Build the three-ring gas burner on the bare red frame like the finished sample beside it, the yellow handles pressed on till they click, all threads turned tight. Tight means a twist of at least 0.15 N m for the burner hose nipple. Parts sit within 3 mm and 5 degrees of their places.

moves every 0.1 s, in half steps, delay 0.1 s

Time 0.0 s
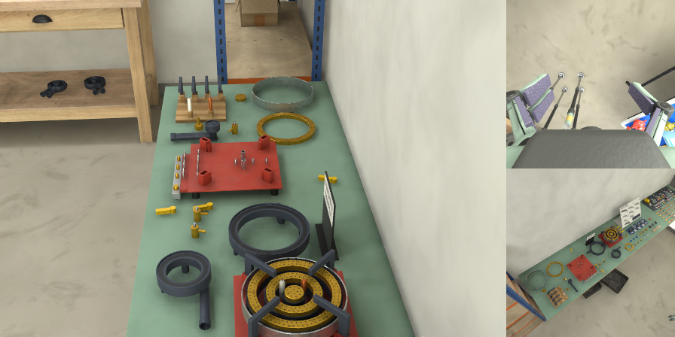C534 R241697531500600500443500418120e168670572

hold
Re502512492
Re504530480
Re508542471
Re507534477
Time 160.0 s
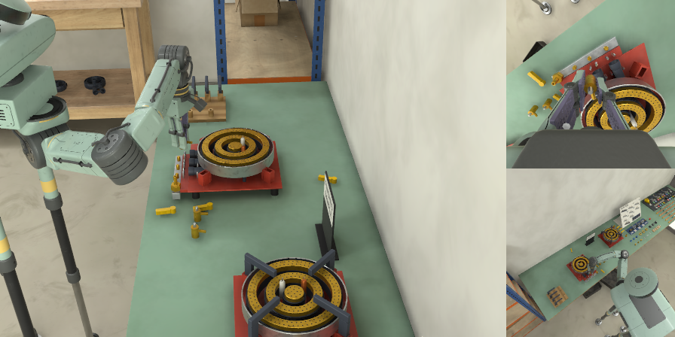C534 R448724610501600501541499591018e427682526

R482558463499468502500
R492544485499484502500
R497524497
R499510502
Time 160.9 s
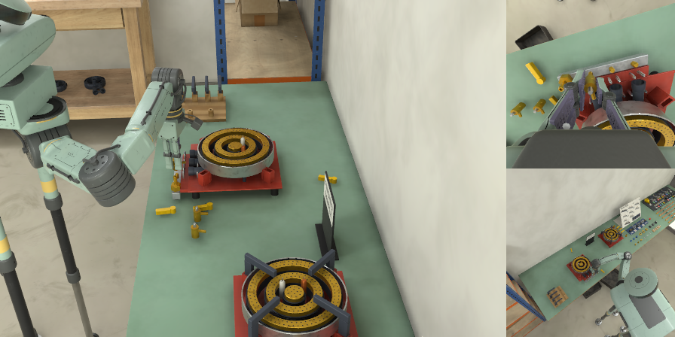C534 R444735603500600500520500598018e421690517

R502502499501500498500
R502506499
R500510500
R500510500
R500512500
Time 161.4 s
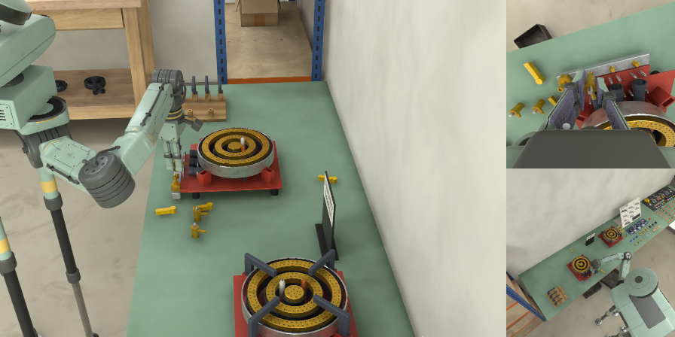C534 R445736603501600500520499598018e421691517

R500512500
R500512500
R500510500
R500510500
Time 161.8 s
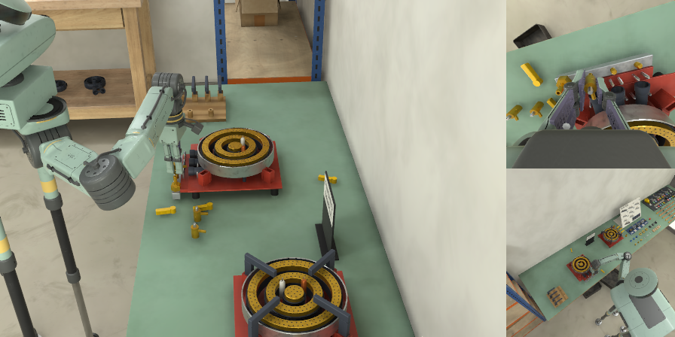C534 R445738603501600500520500598018e421693517

R500512500
R500514500
R500512500e498498499
R500510500
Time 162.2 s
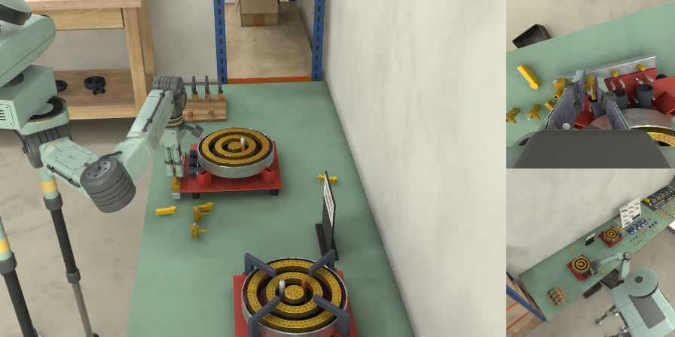C534 R445741603501600500520500598018e421694517

R501510498
hold
R500500500
hold
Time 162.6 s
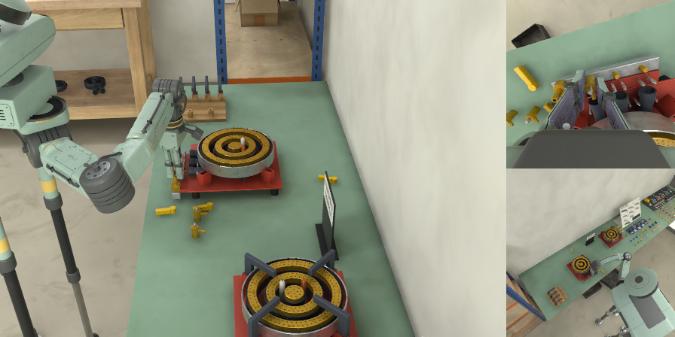C534 R445742603501600500520500598018e421694516

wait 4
R500500500500500500510
R500500500500500500508
hold
hold
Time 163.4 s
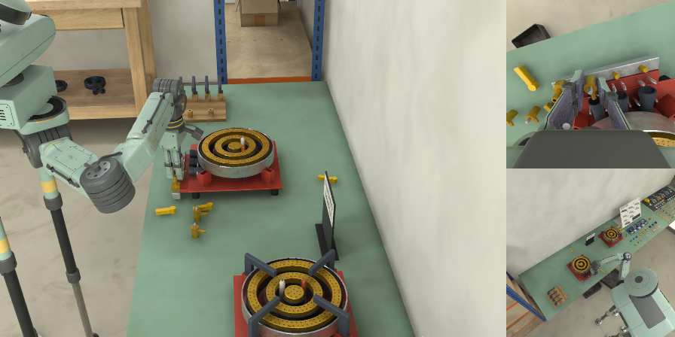C534 R445742603501600500520499598026e421694516

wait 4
R500488500
R500474500
R500454500
R503444497500500500508e494468505
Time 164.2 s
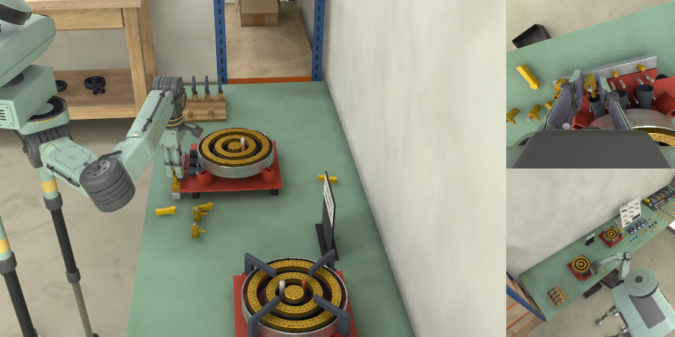C534 R444740603501600500520500598026e421693517

R505458483500502500500e477462493
R511478462500506500500e456464479
R520494431500510500500e438488461
R529498402500514500500e428510454
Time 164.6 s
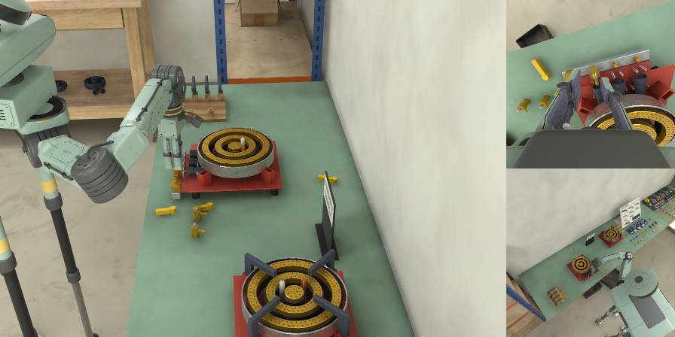C534 R446731599501600500522500598034e416686515

R534500385500518500500e412498453
R537500375499518502500e409488461
R537498373498518501500e420498466
R539500374498520499500e437514473
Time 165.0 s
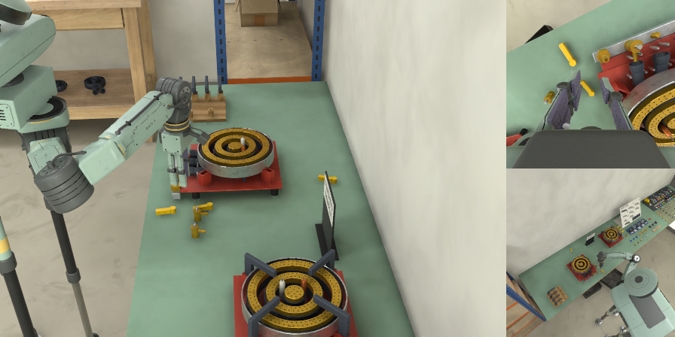C534 R452731577500600501533499595034e399686505

R536502383498518499500e452516480
R531506394498516499500e456500487
R523520421498512499500e464482496
R515534454e480488498
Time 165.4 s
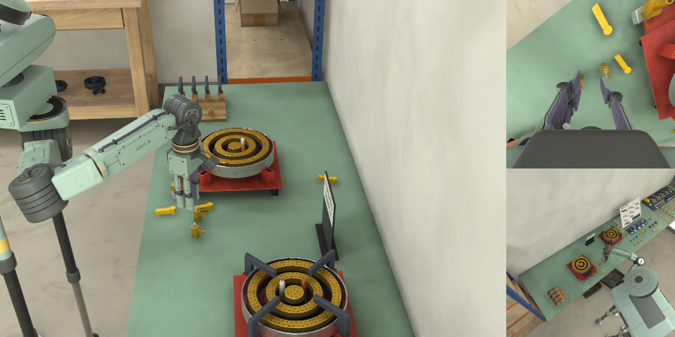C534 R460731552500600501545500590034e388688501

R508534479498502499500
R504524495
R500514500
hold
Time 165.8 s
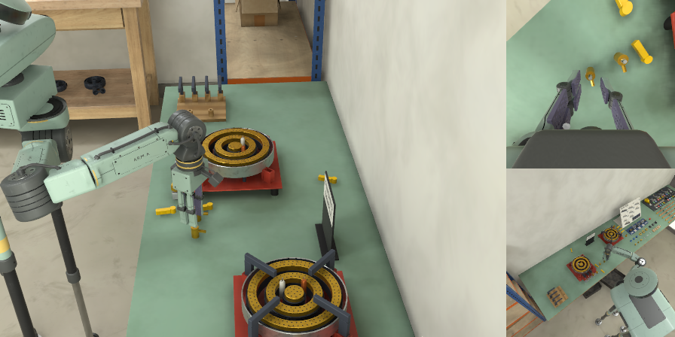C534 R462738546500600500547500588034e385688500

hold
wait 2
R499506502500502500500
R498512501502504501500
R498524501
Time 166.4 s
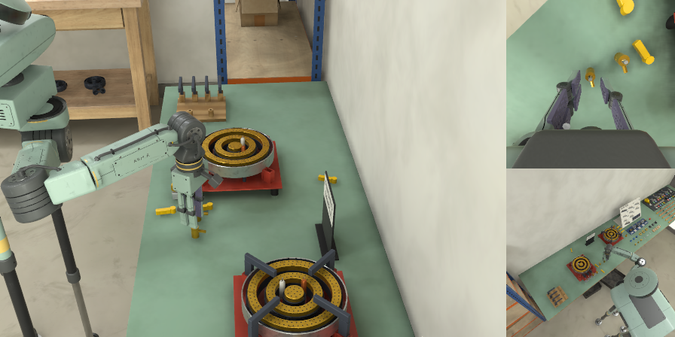C534 R462739546500600500548500588034e385688500

R498532499
R500538500e501512498
R500536500
R500526500
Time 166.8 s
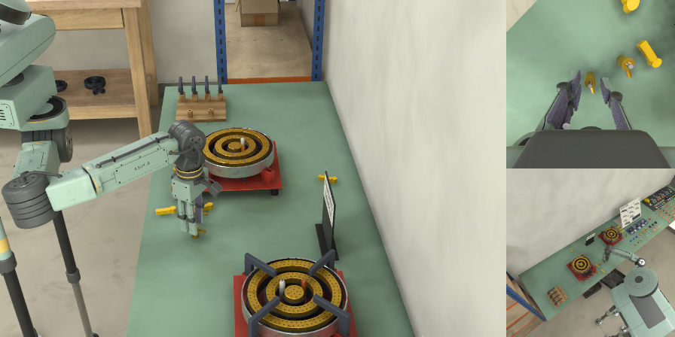C534 R462745546500600500549500587034e385691499

R500516500
R500508500
hold
hold
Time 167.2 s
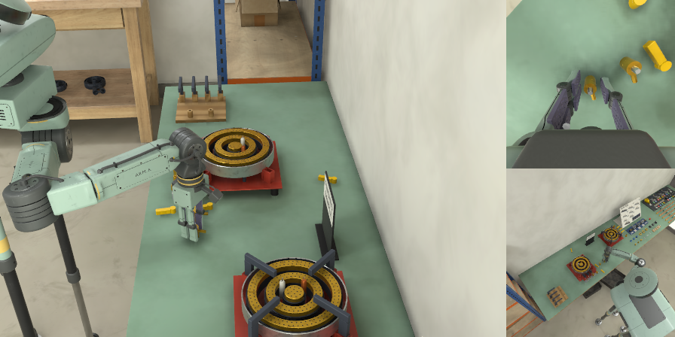C534 R462749546500600500549500587034e385693499

R500498500500500500466
hold
hold
hold
hold
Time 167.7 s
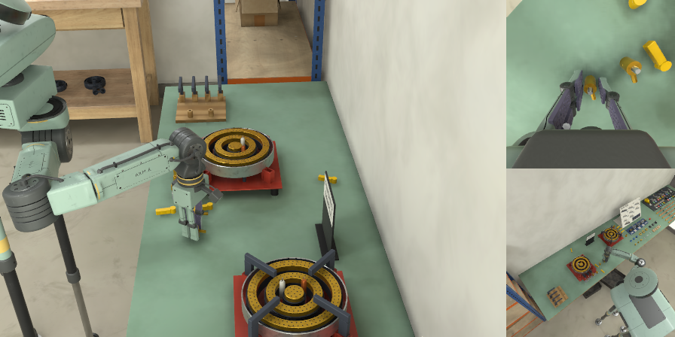C534 R462749546500600500549500587023e385693499

hold
hold
hold
hold
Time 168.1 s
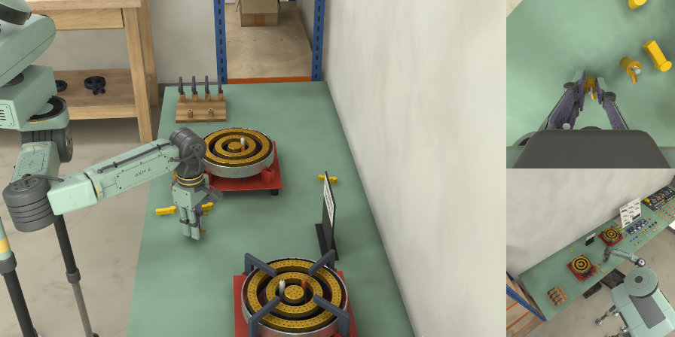C534 R462749546500600500549500587018e385693499

hold
R500494500
R499482504
R497456518500498500500
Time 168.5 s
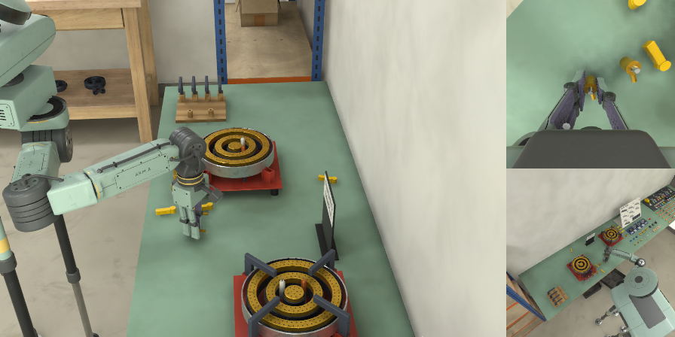C534 R462748546500600500549500587018e385693499

R492432535498496499500e511460512
R483420566498492499500e522446519
R474424595500488500500e535452523
R471444614501484502500e548458527
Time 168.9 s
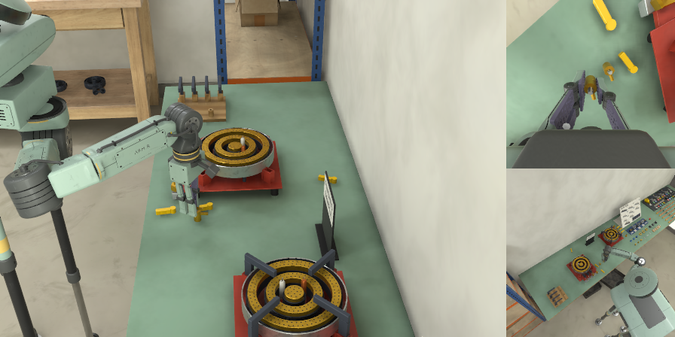C534 R459734556501600499545500589018e387686501

R470470625501484502500e557462531
R470490625502484501500e565470536
R469496628500484500500e572474540
R467500626502484501500e584488548
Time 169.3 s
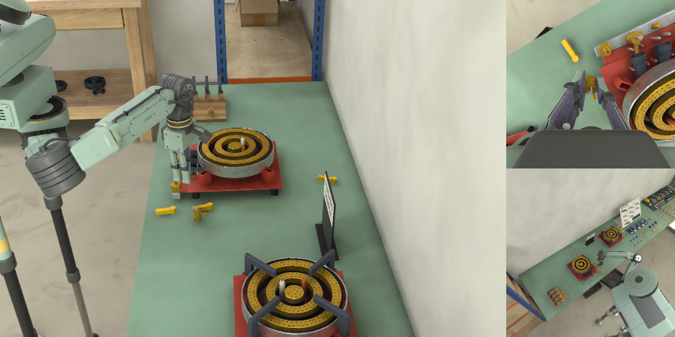C534 R453728581500600499535501594018e398677508

R468502624502484501500e597508553
R471502614502486501500
R474504603502486501500
R483514572502490501500
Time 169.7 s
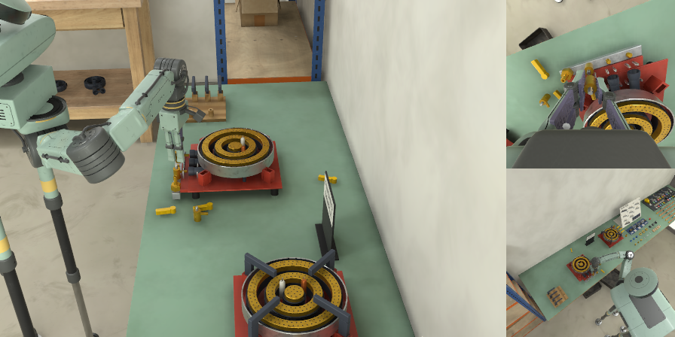C534 R446729606500600499524501597018e416676519

R490526543e529500527
R497530518e511502512
R498524506
R500512500
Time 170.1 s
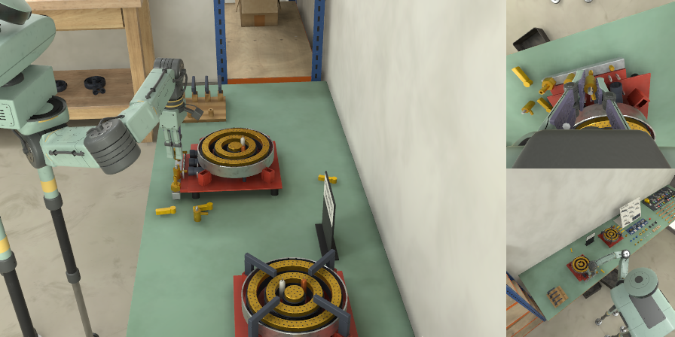C534 R444733614500600500521500598018e424675526

hold
hold
R500500500
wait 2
R500500500500498500500
R500502500501496498500
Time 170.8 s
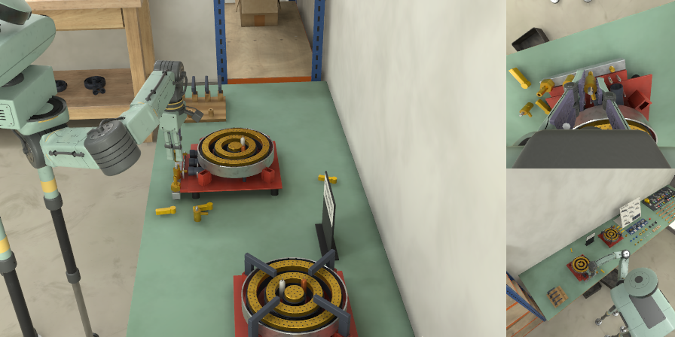C534 R444735614500600500521500598018e424676526

R499506502501494498500
R499510502
R500510500
R500510500
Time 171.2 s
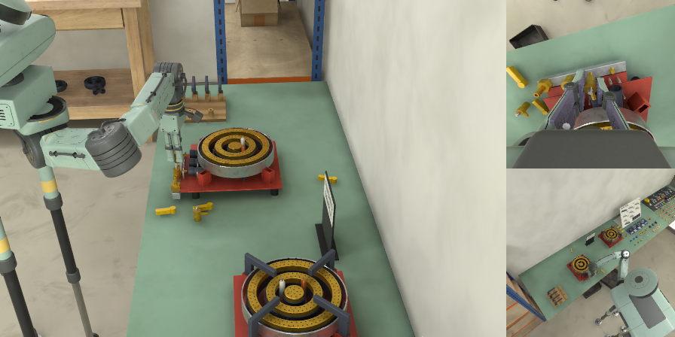C534 R444736614501600500518500598018e424677526

R500512500
R500512500
R500512500
R500510500
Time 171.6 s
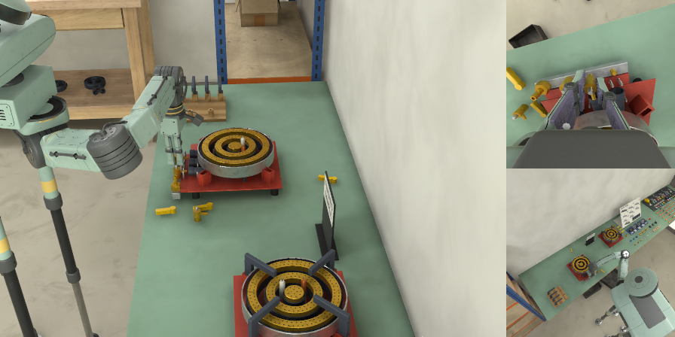C534 R444738614501600500518500598018e425678526

R500512500
R502512501
R502512501
R502510501
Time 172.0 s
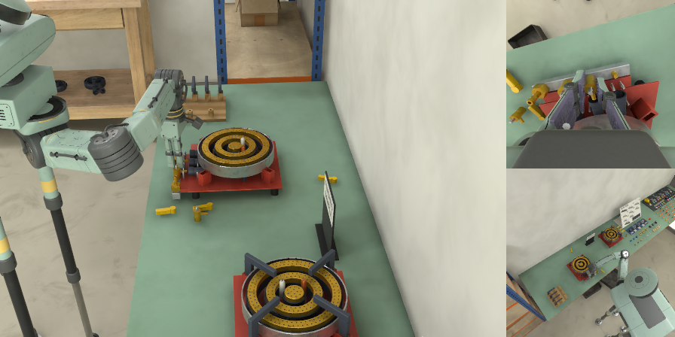C534 R444741614500600500518500598018e425680525

R502510501
hold
hold
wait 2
R502500501500500500510
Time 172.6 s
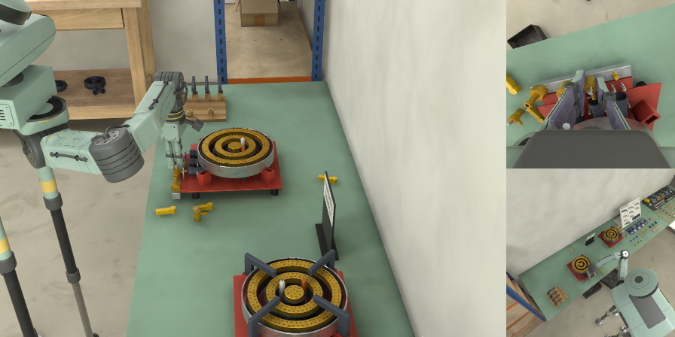C534 R444742614500600500518500598018e426680525

R502500501500500500508
hold
hold
hold
hold
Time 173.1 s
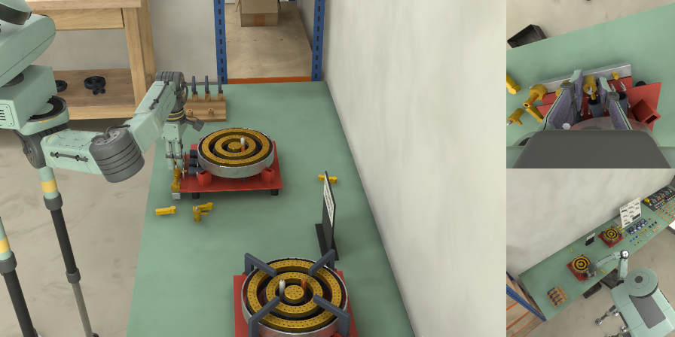C534 R444742614500600500518500598026e426680526

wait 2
R498488499e494488500
R498476499
R500456500
R503446497500500500508
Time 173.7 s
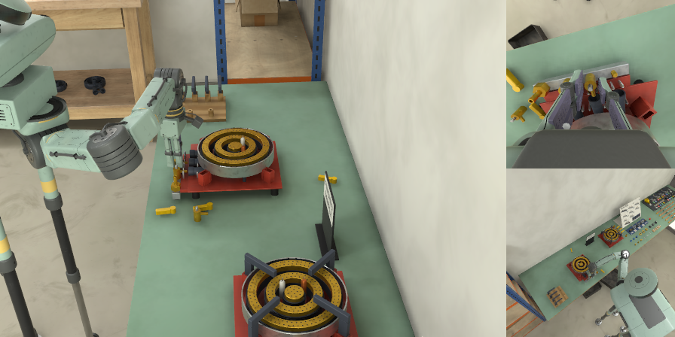C534 R444739614501600500518500598026e425679526

R504456487500502500500
R509478469e477494481
R519492441500504500500e459508461
R530498413500504500500e444522444
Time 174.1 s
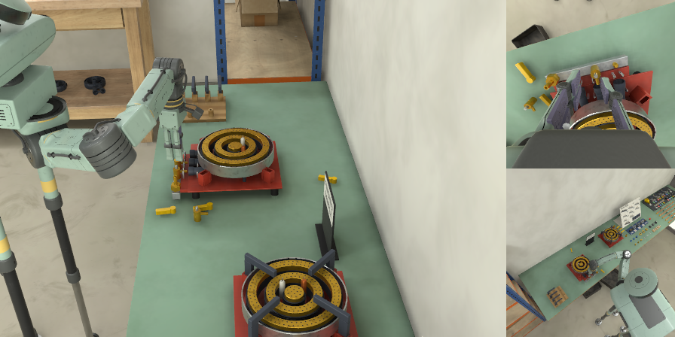C534 R445731610501600500519499598034e422676524

R538500392500506500500e434532439
R540500385500506500500e433532445
R541500381498506499500e433530451
R540500378498506499500e437530459
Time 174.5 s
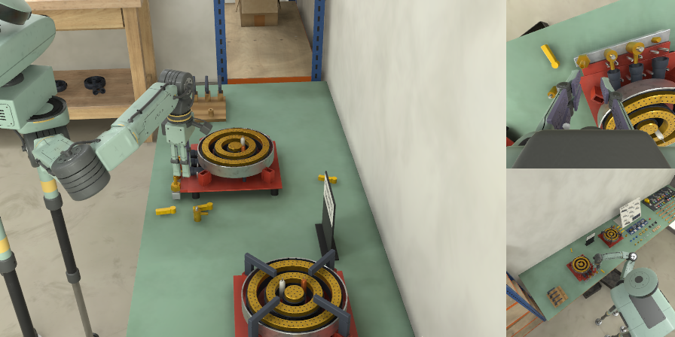C534 R453731588501600501523499597034e409682512

R536502390498506501500e447522468
R533508401498506501500e459518477
R524522432498504499500e473522484
R516536461e484522489
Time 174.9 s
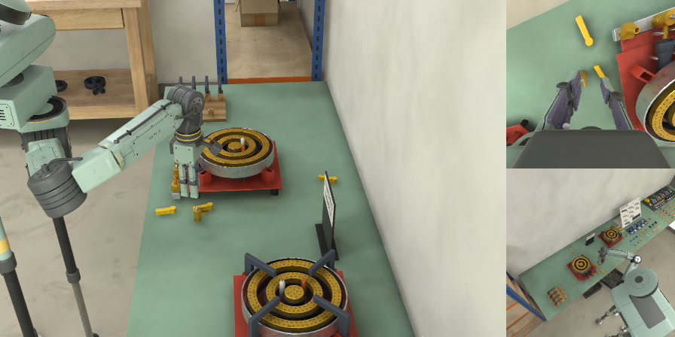C534 R460732566500600500527500596034e398688504

R506534485
R501524496
R500512500
hold
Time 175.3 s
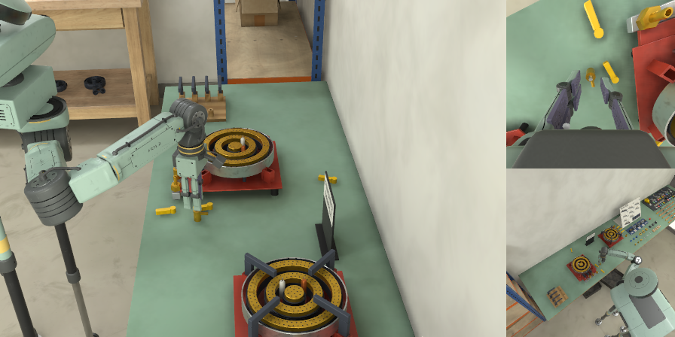C534 R462738563500600500527500596034e396692503

hold
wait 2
R499504502500504500500
R499512502499506502500
R501522502
